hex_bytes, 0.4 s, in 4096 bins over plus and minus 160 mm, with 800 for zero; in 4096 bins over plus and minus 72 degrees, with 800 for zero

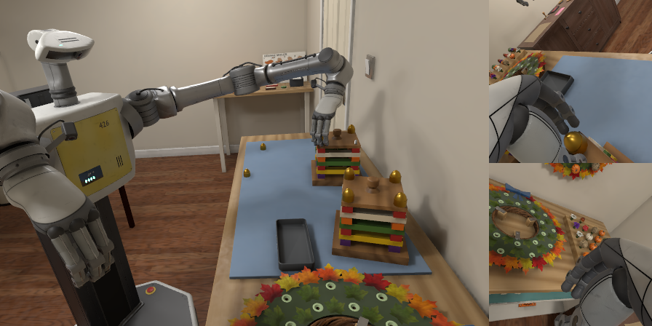R -249 298 351, 0 100 0, 79 0 -61, 30, tips 15 28 134, 25 73 135, 7 74 135, -11 74 132. L 225 386 985, 0 100 0, 54 0 84, 35, tips 14 -25 133, 25 -75 135, 6 -76 135, -11 -74 131. Base. Camera 558, -3 42 91, 100 8 0

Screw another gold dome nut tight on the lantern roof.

7FF804803800800800B5F8008008008008008008008008008008008007F27F48038018045BDA8480080080080080080080D7FC800800800800800800800
